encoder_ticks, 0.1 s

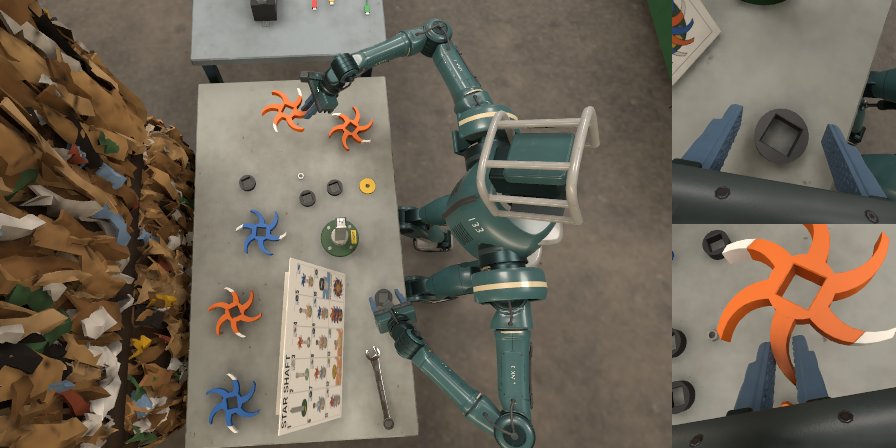R joints 82 75 -75 103 -98 64 13, 537 -371 159, 55 15 -82, 27 -96 0, 17. L joints 66 88 -87 134 -77 40 -43, 322 204 46, 17 -65 -74, -97 -26 1, 72. Torso joints 279. Base. Camera 487 308 1332, -2 -26 -97, -100 4 1
2987,2899,1197,3217,935,2777,2197,17,2793,3051,1058,3569,1171,2506,1553,72,279,0,0,2048

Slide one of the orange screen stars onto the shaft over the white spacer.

3019,2915,1227,3296,963,2834,2220,0,2793,3052,1058,3570,1171,2506,1554,72,279,0,0,2048
